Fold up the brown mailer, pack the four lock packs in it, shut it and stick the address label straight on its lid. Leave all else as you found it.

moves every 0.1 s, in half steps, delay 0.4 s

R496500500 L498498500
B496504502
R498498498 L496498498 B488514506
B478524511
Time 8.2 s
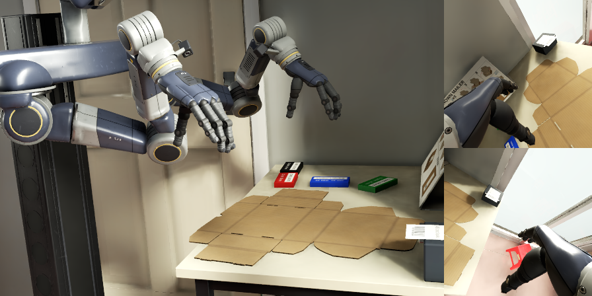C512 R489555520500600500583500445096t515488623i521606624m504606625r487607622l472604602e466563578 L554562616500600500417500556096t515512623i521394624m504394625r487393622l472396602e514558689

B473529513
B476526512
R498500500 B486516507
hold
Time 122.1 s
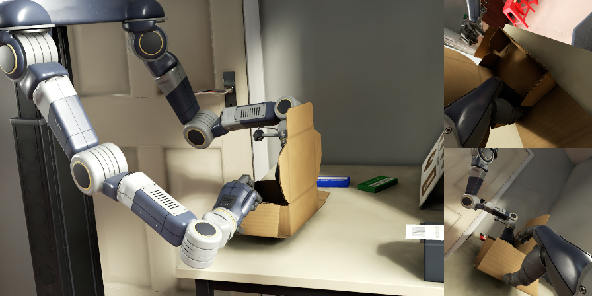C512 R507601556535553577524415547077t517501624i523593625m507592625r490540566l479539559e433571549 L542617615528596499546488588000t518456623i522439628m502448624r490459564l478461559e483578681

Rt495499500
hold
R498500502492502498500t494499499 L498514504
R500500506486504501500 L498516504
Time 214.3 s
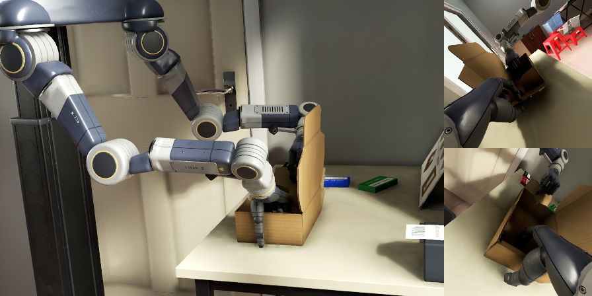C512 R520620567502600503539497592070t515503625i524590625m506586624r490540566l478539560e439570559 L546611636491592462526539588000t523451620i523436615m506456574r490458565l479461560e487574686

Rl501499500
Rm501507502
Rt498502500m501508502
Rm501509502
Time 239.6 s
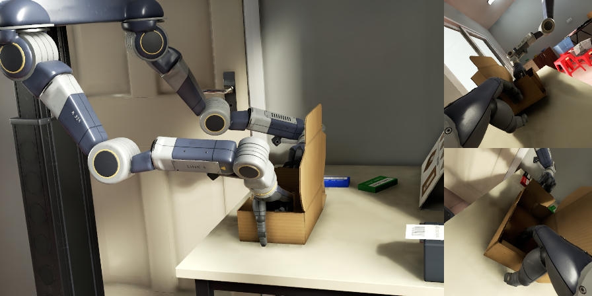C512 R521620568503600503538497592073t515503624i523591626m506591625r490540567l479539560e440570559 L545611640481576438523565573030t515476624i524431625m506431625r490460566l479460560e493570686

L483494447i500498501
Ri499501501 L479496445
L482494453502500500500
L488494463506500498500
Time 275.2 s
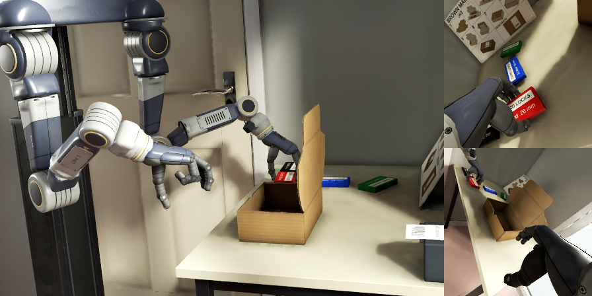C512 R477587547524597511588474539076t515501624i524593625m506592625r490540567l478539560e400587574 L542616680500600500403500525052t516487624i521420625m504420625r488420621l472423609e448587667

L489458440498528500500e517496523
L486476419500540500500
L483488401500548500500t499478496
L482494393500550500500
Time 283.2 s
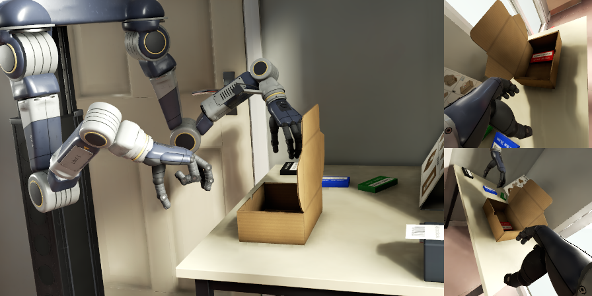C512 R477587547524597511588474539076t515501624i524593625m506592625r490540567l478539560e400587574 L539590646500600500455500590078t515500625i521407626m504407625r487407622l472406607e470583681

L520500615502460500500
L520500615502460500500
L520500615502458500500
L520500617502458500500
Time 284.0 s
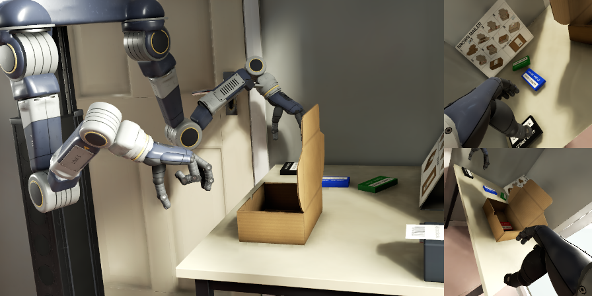C512 R477587547524597511588474539076t515501624i524593625m506592625r490540567l478539560e400587574 L549591698500600500411500545078t515500625i521407626m504407625r487407622l472406607e468582688

hold
L498500498502500500500
hold
L498498498
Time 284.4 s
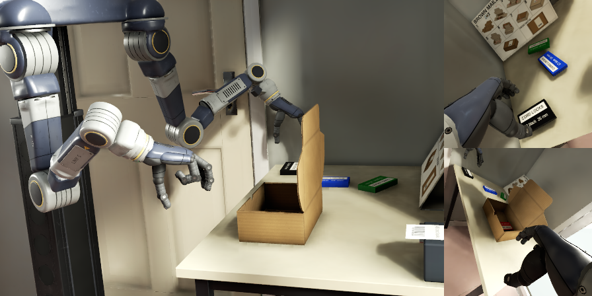C512 R477587547524597511588474539076t515501624i524593625m506592625r490540567l478539560e400587574 L552598712500600499404500529078t515500625i521407626m504407625r487407622l472406607e468581690

hold
hold
L496496498
hold
L498498498
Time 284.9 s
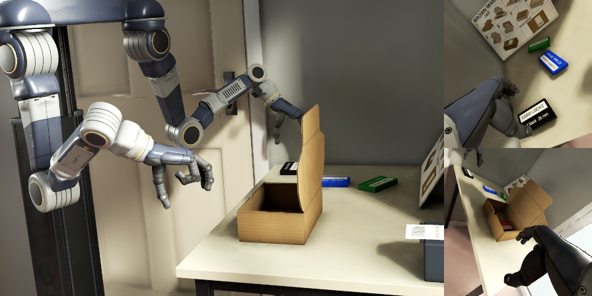C512 R477587547524597511588474539076t515501624i524593625m506592625r490540567l478539560e400587574 L552598712500600500404500529078t515500625i521407626m504407625r487407622l472406607e468581690

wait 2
L494534502
L492568502
L492572502
L494562502
L496554500
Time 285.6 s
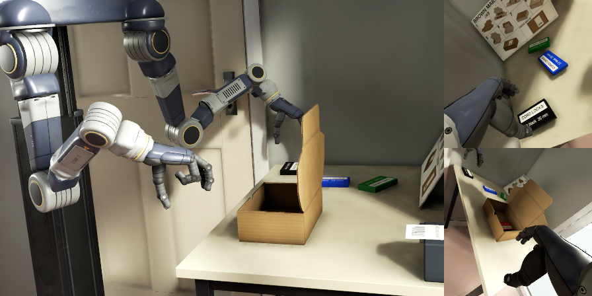C512 R477587547524597511588474539076t515501624i524593625m506592625r490540567l478539560e400587574 L552598712500600500404500529078t515500625i521407626m504407625r487407622l472406607e468581690

L498544500
L498524500
hold
hold
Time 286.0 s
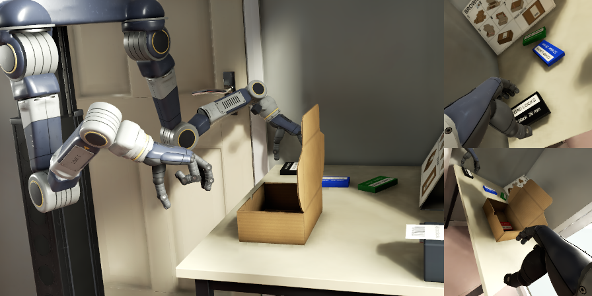C512 R477587547524597511588474539076t515501624i524593625m506592625r490540567l478539560e400587574 L551613713500600500404500529078t515500625i521407626m504407625r487407622l472406607e464583685

Lt500497500i500503500m500504500r500504500l501508502
Lt500489500i500511500m500512500r500512500l501517502
Lm500512500r500512500
Lt500490500i500511500m500512500r500512500l500505500
Lt500490500i500509500m500505500r500505500l500502500
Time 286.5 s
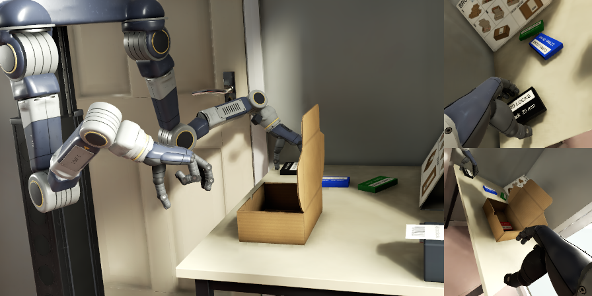C512 R477587547524597511588474539076t515501624i524593625m506592625r490540567l478539560e400587574 L551619713500600500404500529078t515500625i521407626m504407625r487407622l472406607e463584684

Lt500502500i500504500m500499500r500505500
Lt500498500i500501500m500501500r500501500
Lt500489499i500504499m500503499r500501500
Lt501479498i500508499m500506499r500502500
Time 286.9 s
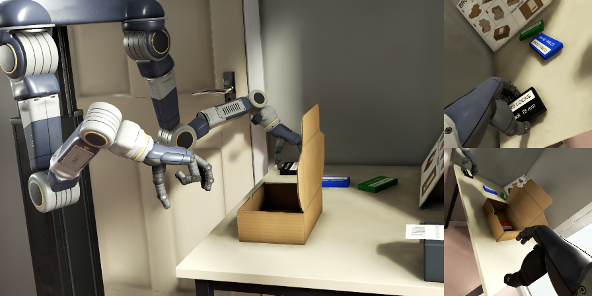C512 R477587547524597511588474539076t515501624i524593625m506592625r490540567l478539560e400587574 L551619713500600500404500529057t515490625i521418626m504419625r487419622l473422609e463584684

Lt501477497i500510499m500506499
Lt501477496i500513498m500508499r500503499l500502500
Lm500509499r500504499l500503500
hold
hold
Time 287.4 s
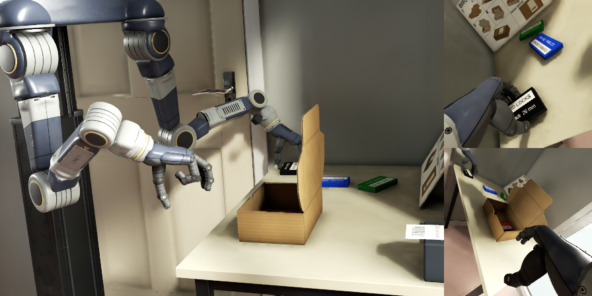C512 R477587547524597511588474539076t515501624i524593625m506592625r490540567l478539560e400587574 L551619713500600500404500529054t515489625i521420625m504421625r487421622l473422609e463584684

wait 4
L498462500e501496514
L498424500t499477497r501503500
L498410500
L498414494
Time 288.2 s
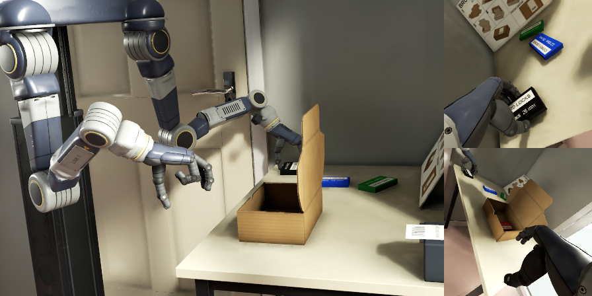C512 R477587547524597511588474539076t515501624i524593625m506592625r490540567l478539560e400587574 L551619713500600500404500529052t516488624i521421625m504421625r487422621l473425609e463584684

L495424482500506500500
L492438466500514500500
L489456440500524500500
L486474417500534500500
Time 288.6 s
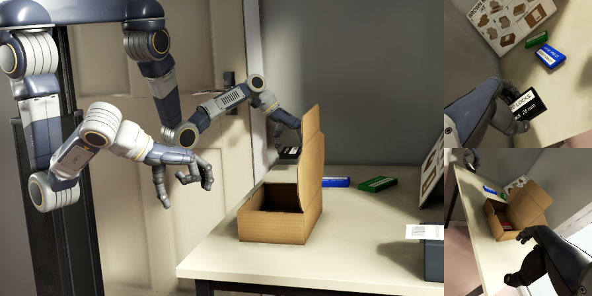C512 R477587547524597511588474539076t515501624i524593625m506592625r490540567l478539560e400587574 L551604713500600500404500529052t515488624i521421625m504422625r488422622l473425609e465582688

L483488399498542502500
L482494391498544500500
L482496389500546500500
L480496389500546500500e502502492
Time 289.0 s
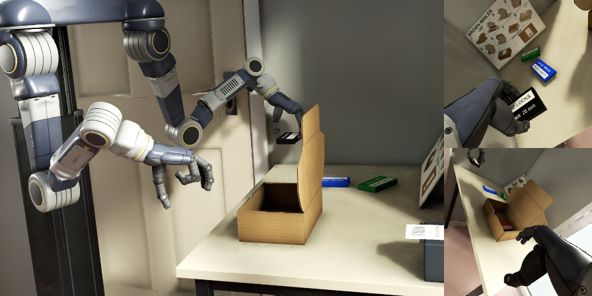C512 R477587547524597511588474539076t515501624i524593625m506592625r490540567l478539560e400587574 L549592703501600501409500542052t515488625i521421625m504421625r488422622l473425609e468581690

L480496389498544500500
L480496391498544500500
L480498391500546500500
L482496389500546500500
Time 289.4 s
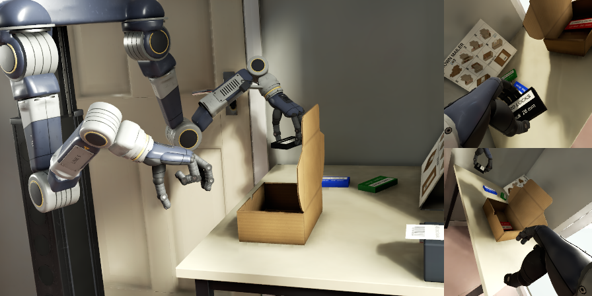C512 R477587547524597511588474539076t515501624i524593625m506592625r490540567l478539560e400587574 L546591678500600501429500570052t515488625i521421625m504421625r488422622l473425609e468582686

L482496389498544500500
L482496389498544500500
L480496389498546500500
L480496391500546500500e552478489
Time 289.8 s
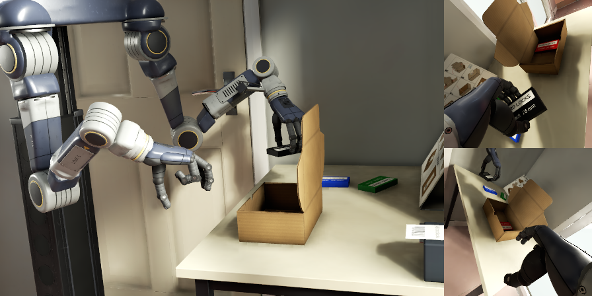C512 R477587547524597511588474539076t515501624i524593625m506592625r490540567l478539560e400587574 L542591654500600501458499591052t515488625i521421625m504421625r488422622l473425609e470582684

L482496391500544500500e557474485
L482496391498544500500e561472473
L480496389498544500500e562470461
L483496397498542498500e558466455
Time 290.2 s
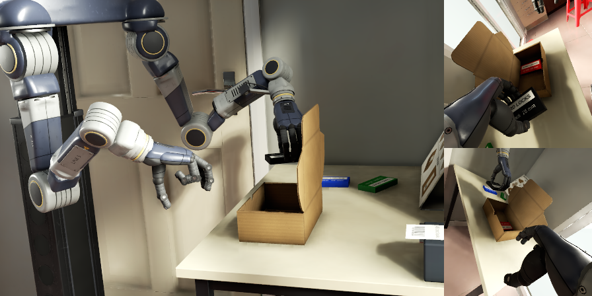C512 R477587547524597511588474539076t515501624i524593625m506592625r490540567l478539560e400587574 L538590629500600500492499600052t515488625i521421625m504421625r488422622l473425609e479579682

L489498438498526498500e535478470
L495498480
hold
hold
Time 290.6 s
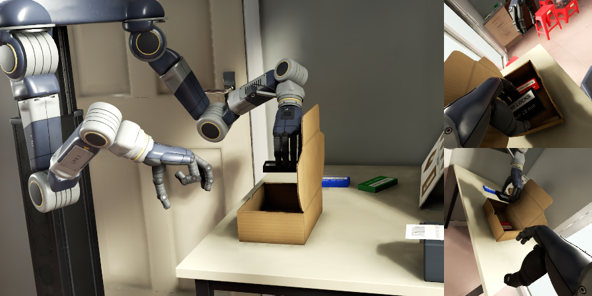C512 R477587547524597511588474539076t515501624i524593625m506592625r490540567l478539560e400587574 L534590604500600501526499597052t515488625i521421625m504421625r488422622l473425609e493573676

hold
hold
L500500502
L500500504
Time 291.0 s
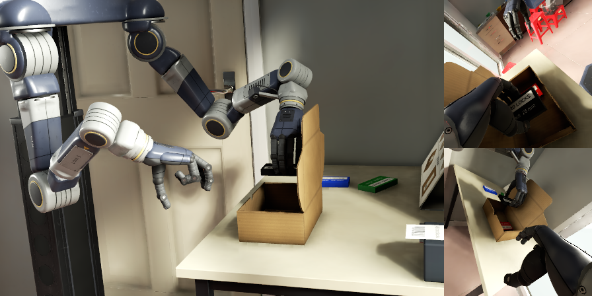C512 R477587547524597511588474539076t515501624i524593625m506592625r490540567l478539560e400587574 L533589599500600500533500594052t515488625i521421625m504421625r488422622l473425609e497570672

hold
hold
L498500500
hold
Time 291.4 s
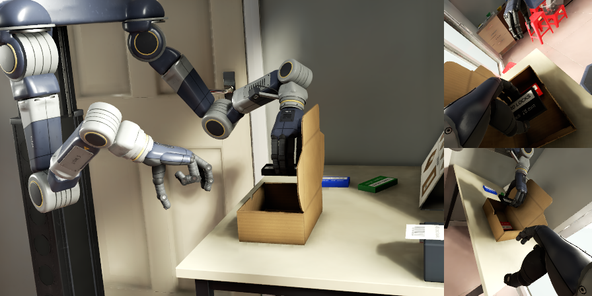C512 R477587547524597511588474539076t515501624i524593625m506592625r490540567l478539560e400587574 L533590599500600500533500594052t515488625i521421625m504421625r488422622l473425609e497570672

L500518500
L502552500500502500500
L502574500
L500578500
L498574500
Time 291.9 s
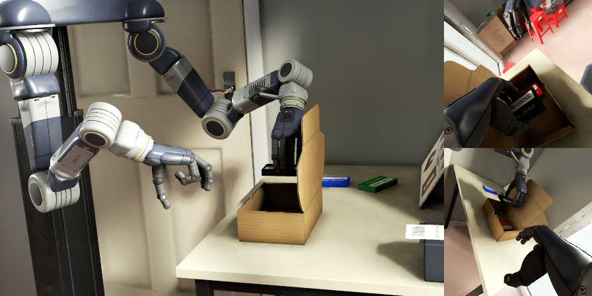C512 R477587547524597511588474539076t515501624i524593625m506592625r490540567l478539560e400587574 L534590599500600500533500594052t515488625i521421625m504421625r488422622l473425609e497570672

L498568500
L498556502
L498540502
L498524500
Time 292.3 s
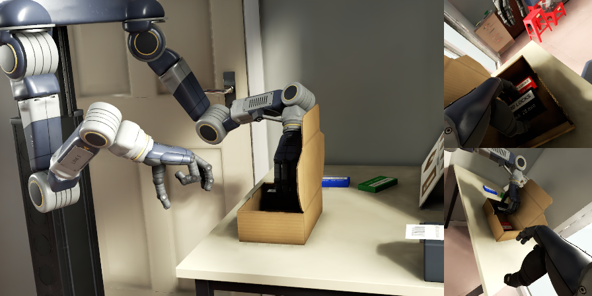C512 R477587547524597511588474539076t515501624i524593625m506592625r490540567l478539560e400587574 L534607599500600500534500594052t515488625i521421625m504421625r488422622l473425609e492574672

L498510500
hold
hold
Lt500488499i500506500m500504499r500502500
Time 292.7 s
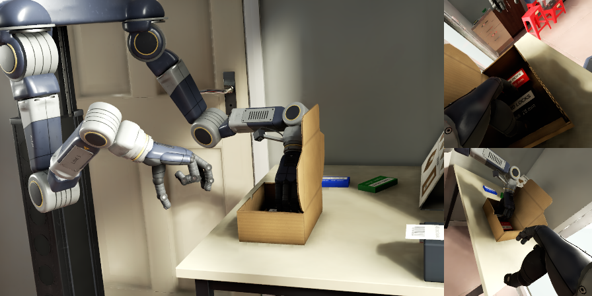C512 R477587547524597511588474539076t515501624i524593625m506592625r490540567l478539560e400587574 L534618599500600500534500594052t515488625i521421625m504421625r488422622l473425609e489576671

Lt500501500i500501500m500501500r500501500
Lt500502500i500498500m500498500r500498500l500498500
Lt500502500i500497500m500497500r500497500l500497500
Lt500502500i500496500m500496500r500495500l500495500
Lt500506500i500493500m500492500r500491500l500489500
Lt500509500i500489500m500489500r500488500l500486499
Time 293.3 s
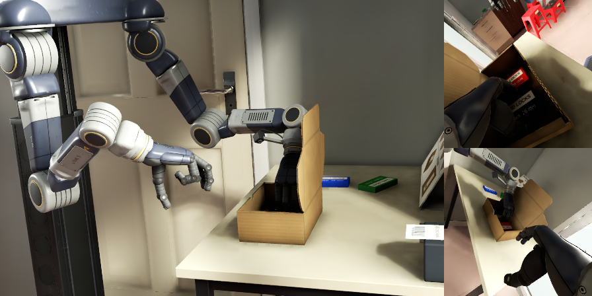C512 R477587547524597511588474539076t515501624i524593625m506592625r490540567l478539560e400587574 L534618599500600500534500594054t515490625i521421625m504421625r488421622l473425609e489576671

Lt500507500l500489498
Lm500494500
Ll500497499
hold
Lt500499500l499495498
